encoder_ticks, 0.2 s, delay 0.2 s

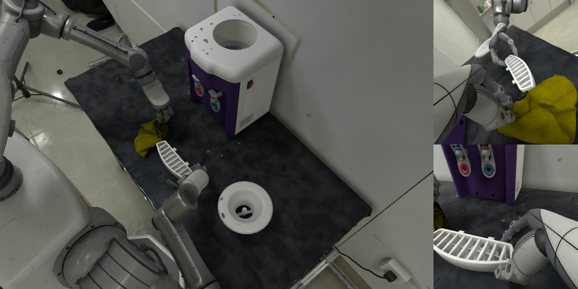R joints 8 33 -64 122 -17 -61 103, 442 -24 30, 11 56 -82, 98 -19 0, 39, tips 14 22 134, 25 77 136, 7 78 136, -12 71 131. L joints 71 62 -94 104 127 -38 -73, 536 190 82, -1 -8 -100, 19 98 -8, 0, tips 16 -38 135, 25 -53 135, 7 -54 137, -11 -51 131. Torso joints 758. Base. Camera 100 -424 1088, 41 32 -85, 64 -77 1
2141,2422,1319,3432,1857,1357,3219,39,14,22,134,25,77,136,7,78,136,-12,71,131,2858,2749,979,3235,3493,1616,1216,0,16,-38,135,25,-53,135,7,-54,137,-11,-51,131,758,0,0,2048

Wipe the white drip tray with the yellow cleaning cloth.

2139,2422,1319,3426,1855,1363,3221,24,15,40,130,24,67,134,7,72,134,-12,71,131,3038,2678,733,3353,3259,1737,1552,0,19,-61,127,21,-40,130,6,-45,133,-11,-51,132,761,0,0,2048
